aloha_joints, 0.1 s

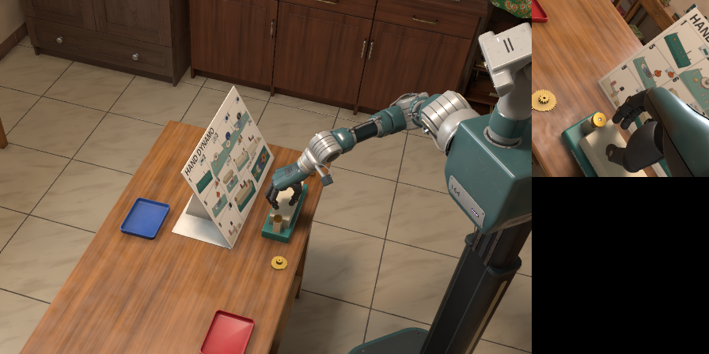R joints -35 45 19 122 31 -57 28, 366 -379 118, 1 0 -100, 98 -22 1, 30, tips 15 24 124, 24 69 125, 6 69 125, -10 40 63, -22 40 56. Torso joints 806. Base. Camera 983 747 1481, -31 -64 -70, -92 39 6
[-0.613, 0.791, 0.338, 2.136, 0.537, -0.992, 0.491, 0.31, 0.015, 0.024, 0.124, 0.024, 0.069, 0.125, 0.006, 0.069, 0.125, -0.010, 0.040, 0.063, -0.022, 0.040, 0.056, 0.806, 0.000, 0.000, 0.000]

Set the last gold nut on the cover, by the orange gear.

[-0.948, 0.936, 0.583, 2.072, 0.992, -0.720, 0.064, 0.31, 0.015, 0.024, 0.124, 0.024, 0.070, 0.125, 0.006, 0.069, 0.125, -0.010, 0.040, 0.065, -0.021, 0.039, 0.060, 0.806, 0.000, 0.000, 0.000]
